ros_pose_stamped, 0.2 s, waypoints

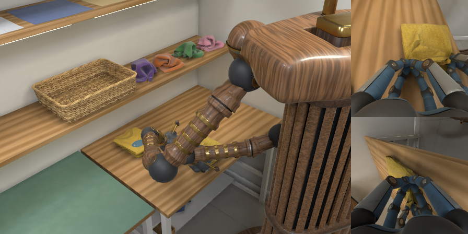R 385 252 42, 50 -56 -66, 35 83 -44, 5, tips 0 -10 179, 10 -1 180, 0 14 178, -12 0 179. L 516 326 42, 22 -72 -66, -43 -68 59, 0, tips 0 10 179, 10 -1 180, -2 -10 179, -17 1 177. Base. Camera -841 788 1196, 80 -24 -55, -31 -95 -3
right_pose: {position: {x: 0.3855, y: 0.2524, z: 0.0419}, orientation: {x: 0.098, y: 0.906, z: -0.277, w: 0.305}}
right_gripper: {position: 0.0048}
right_thumb: {thumb_x: 0.0000, thumb_y: -0.0104, thumb_z: 0.1793}
right_index: {index_x: 0.0100, index_y: -0.0013, index_z: 0.1801}
right_middle: {middle_x: -0.0001, middle_y: 0.0141, middle_z: 0.1778}
right_ring: {ring_x: -0.0123, ring_y: 0.0005, ring_z: 0.1792}
left_pose: {position: {x: 0.5158, y: 0.3260, z: 0.0425}, orientation: {x: 0.897, y: -0.162, z: 0.191, w: 0.365}}
left_gripper: {position: 0.0003}
left_thumb: {thumb_x: 0.0000, thumb_y: 0.0103, thumb_z: 0.1790}
left_index: {index_x: 0.0098, index_y: -0.0006, index_z: 0.1799}
left_middle: {middle_x: -0.0020, middle_y: -0.0096, middle_z: 0.1789}
left_ring: {ring_x: -0.0165, ring_y: 0.0007, ring_z: 0.1765}
base: {forward: 0.0000, left: 0.0000, turn_left: 0.000}

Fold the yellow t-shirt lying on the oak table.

right_pose: {position: {x: 0.3849, y: 0.2540, z: 0.0441}, orientation: {x: 0.098, y: 0.906, z: -0.277, w: 0.305}}
right_gripper: {position: 0.0000}
right_thumb: {thumb_x: 0.0000, thumb_y: 0.0071, thumb_z: 0.1657}
right_index: {index_x: -0.0170, index_y: -0.0003, index_z: 0.1571}
right_middle: {middle_x: -0.0001, middle_y: -0.0119, middle_z: 0.1588}
right_ring: {ring_x: 0.0152, ring_y: 0.0005, ring_z: 0.1577}
left_pose: {position: {x: 0.5155, y: 0.3278, z: 0.0444}, orientation: {x: 0.897, y: -0.162, z: 0.191, w: 0.366}}
left_gripper: {position: 0.0000}
left_thumb: {thumb_x: 0.0000, thumb_y: -0.0066, thumb_z: 0.1655}
left_index: {index_x: -0.0162, index_y: 0.0004, index_z: 0.1569}
left_middle: {middle_x: 0.0000, middle_y: 0.0164, middle_z: 0.1574}
left_ring: {ring_x: 0.0080, ring_y: -0.0003, ring_z: 0.1600}
base: {forward: 0.0000, left: 0.0001, turn_left: 0.000}
